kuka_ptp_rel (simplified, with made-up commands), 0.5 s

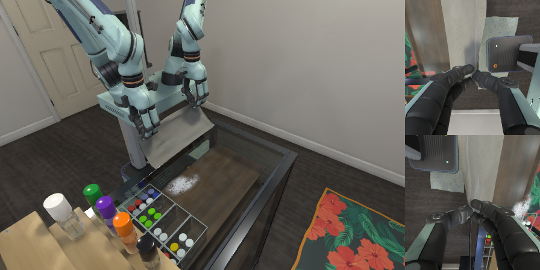R joints 17 6 7 117 -42 64 -14, 460 -375 1052, 3 0 -100, 100 0 3, 0, tips 0 -10 176, 15 5 178, -15 6 178. L joints -37 37 10 99 -44 71 42, 457 -112 1052, 3 0 -100, -100 0 -3, 0, tips 0 10 176, 15 -6 178, -15 -6 178. Torso joints 526. Camera 973 -700 1487, -50 61 -61, 78 63 -1

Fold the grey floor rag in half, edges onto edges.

R: PTP_REL {A1 1.15, A2 1.08, A3 -1.53, A4 5.51, A5 -0.14, A6 -7.96, A7 4.30}
L: PTP_REL {A1 0.81, A2 1.78, A3 0.97, A4 4.83, A5 -0.16, A6 -6.95, A7 5.41}
